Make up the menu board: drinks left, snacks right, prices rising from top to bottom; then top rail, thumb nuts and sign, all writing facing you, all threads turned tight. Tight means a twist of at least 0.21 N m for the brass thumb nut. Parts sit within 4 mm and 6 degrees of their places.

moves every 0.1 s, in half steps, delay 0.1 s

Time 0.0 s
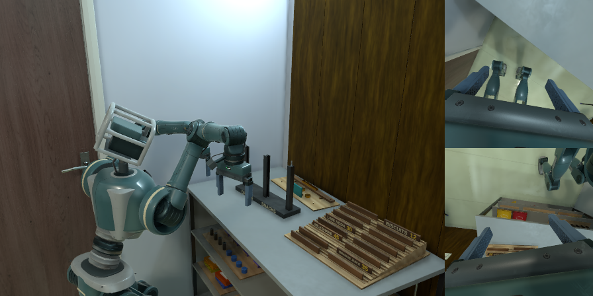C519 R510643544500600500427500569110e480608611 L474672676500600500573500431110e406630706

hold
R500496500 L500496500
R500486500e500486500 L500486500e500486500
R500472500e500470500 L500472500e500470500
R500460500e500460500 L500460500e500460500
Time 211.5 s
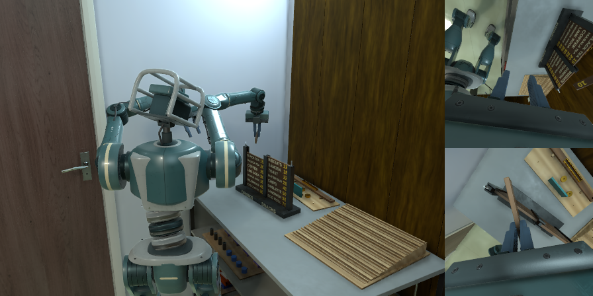C519 R546645726503598518599499489007e488593665 L468633698534592480588477541036e387601671

R488540513500442500500 L453514489522534526500
R490540512500444500500e520500506 L453514489522532526500e489476486
R492538512500450500500 L457512490521528522500e487476484
R491530508500460500500 L468510492516524517500
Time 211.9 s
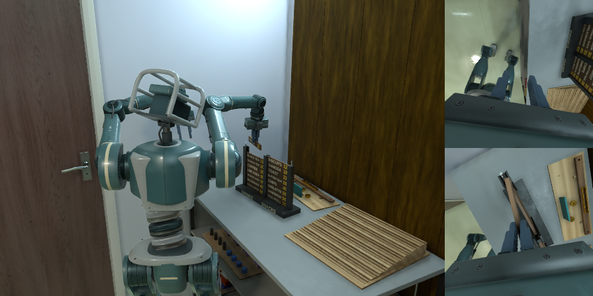C519 R543654729495598517594499533007e492593667 L457637695511599491598491515036e384597669

R495520505500472500500 L479506496511516512500
R496510503502486500500 L489502498506508507500
hold
R500500500500500500500
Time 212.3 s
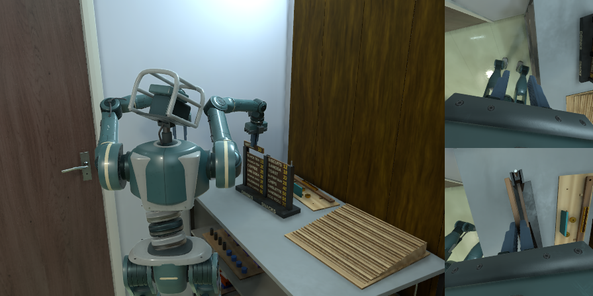C519 R542659730492598516584499553007e494594668 L452638694501600500600499502036e382594667

L500500500
hold
R504500501498500498500
R511502506493500495500
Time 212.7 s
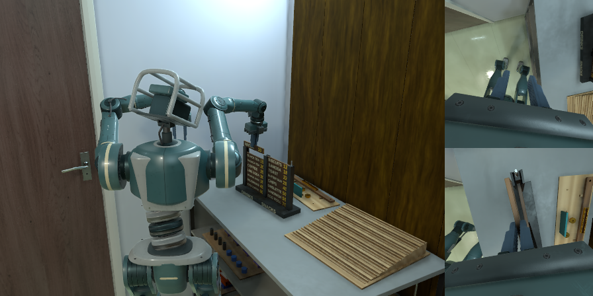C519 R542659730492598515584499554007e495595669 L452638694500600499600500501036e383594667

R516502509491500494500
R518502509491500494500
R513508505493500495500
R505516503
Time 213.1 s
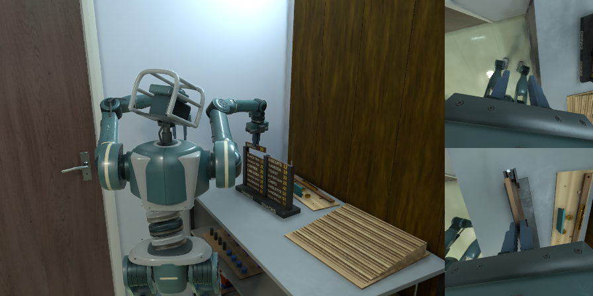C519 R545659732496599509584499554007e497598671 L452638694500600499600500502036e383594667

R499518504
R495510505502500502500
R495508505507500505500
R498512502512500508500
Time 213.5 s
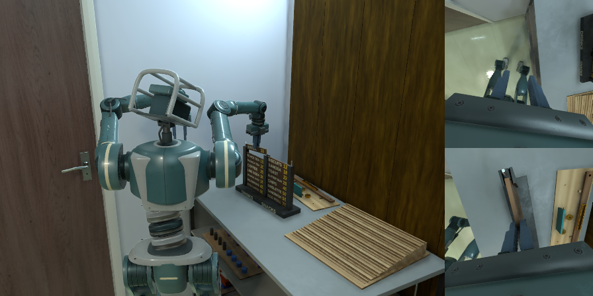C519 R545662733496600508584499554007e498600672 L452638694500600499600500502036e383594667

R500520502512500508500
R500526500
R500524500
R500520500
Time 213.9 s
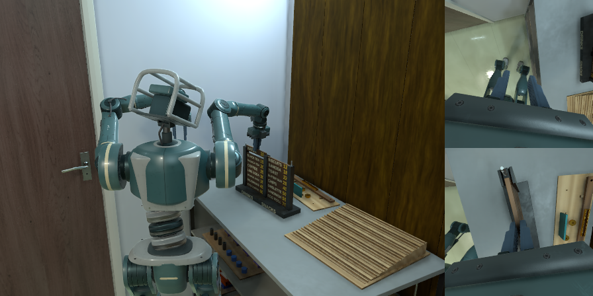C519 R546666732492598515584499554007e498599671 L452638694500600499600500502036e383594667

R500514500
hold
hold
hold
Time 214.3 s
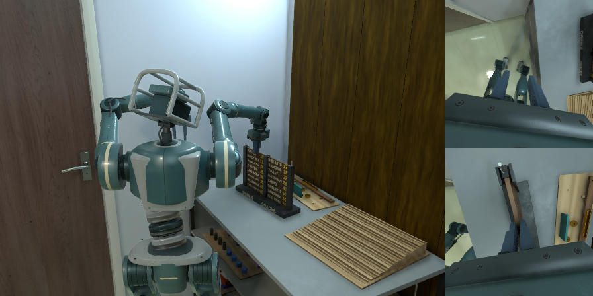C519 R546668732492598516584498554007e498599672 L452638694500600500600500502036e383594667

R500502502500500500500
hold
hold
R500502500
R500500500
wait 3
R500502502500500500514
hold
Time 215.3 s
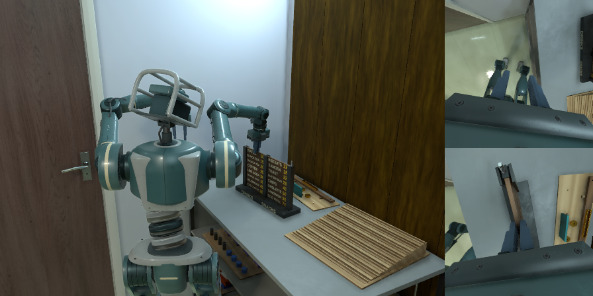C519 R546668732492598516584498554007e498599672 L452638694500600499600500502036e383594667

hold
hold
R500492498
R500470498
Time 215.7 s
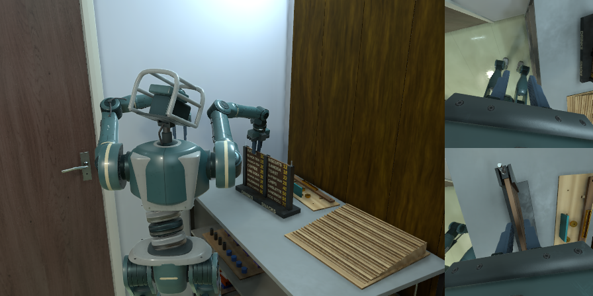C519 R546668733492598516584498554021e498600672 L452638694500600499600500502036e383594667

R503446493
R511424473
R520420449
R536450417
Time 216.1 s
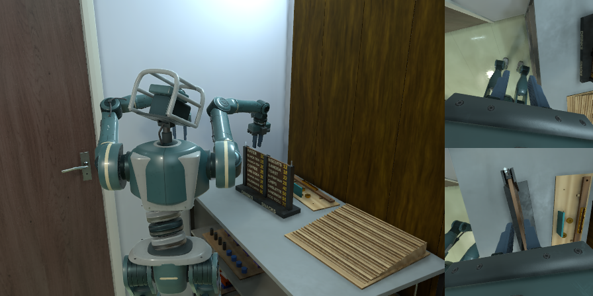C519 R547657730492598516584498554021e498595669 L452638694500600499600500502036e383594667

R544482399
R538498415
R525500444
R512500471
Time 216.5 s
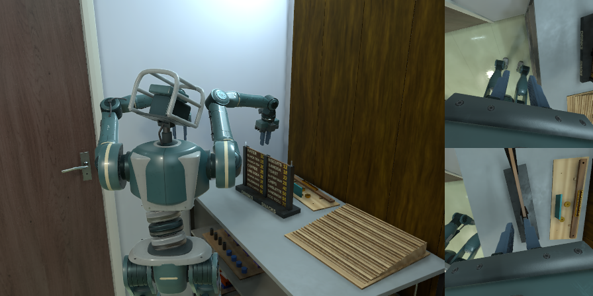C519 R555651710492598516584498554021e496585662 L452638694500600499600500502036e383594667

hold
hold
hold
hold
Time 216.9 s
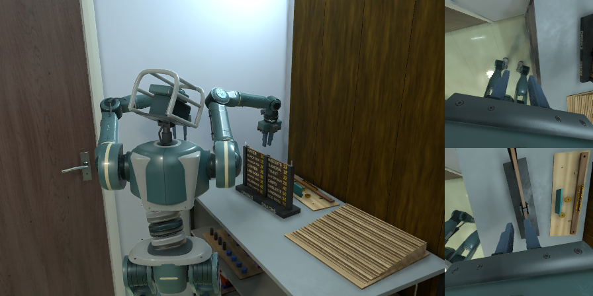C519 R556651707492598515584499554021e496585661 L452638694500600499600500502036e383594667

hold
R500502502
hold
hold
L496502501
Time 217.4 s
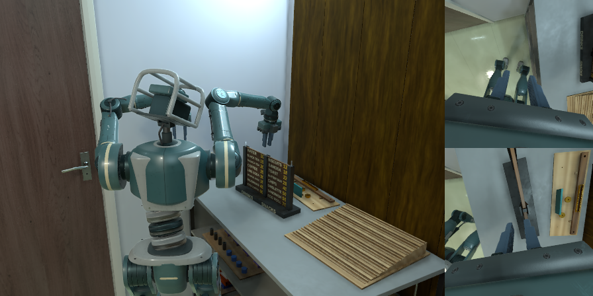C519 R556651708492598515584499554021e496585661 L452638694500600499600500502036e383594667

L478512502500494500500
L454526505500488500500
L427540511500480500500
L404550512500474500500
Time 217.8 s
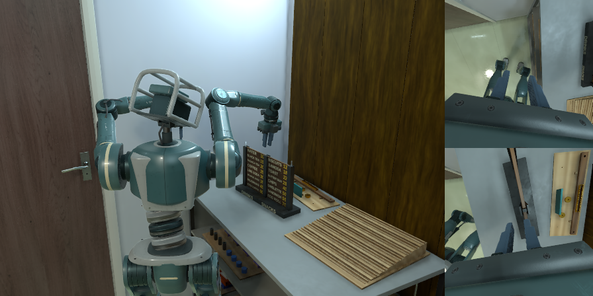C519 R556651708492598515584499554021e497585661 L445642695500600500600500508036e377596667

L393556508500472500500e405524475
L386560503500470500500e403526465
L387562495500470500500e406532458
L387564489500470502500
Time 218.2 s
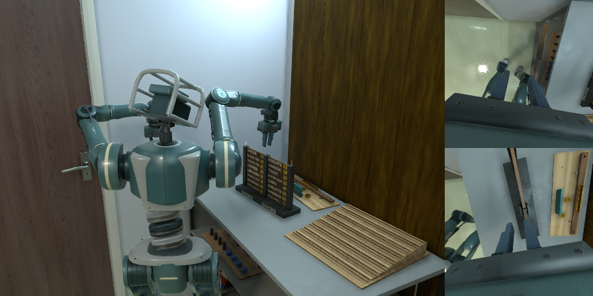C519 R556651708492598515584499554021e497585661 L421655697501600500595499530036e357602662

L390564480500468502500
L392564471500466500500
L395564465500468500500
L400566459500468502500e431542424
